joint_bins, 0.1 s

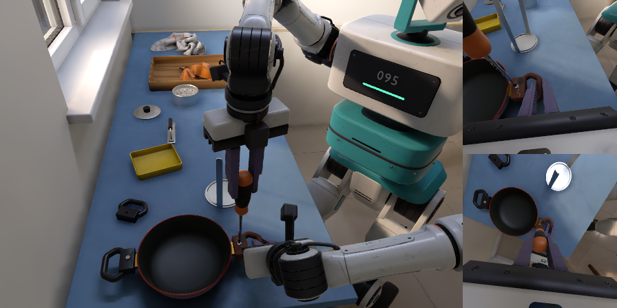R joints 126 0 -129 55 -39 86 149, 546 -42 233, 0 0 -100, -95 32 0, 28. L joints 84 15 -100 52 -42 77 -95, 503 -16 44, -37 -60 -71, -85 52 0, 13. Torso joints 264. Base. Camera 860 260 660, -53 -57 -63, -74 67 2

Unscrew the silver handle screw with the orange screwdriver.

126 129 132 128 123 129 105 37 128 128 128 128 128 128 128 0 128 128 128 128
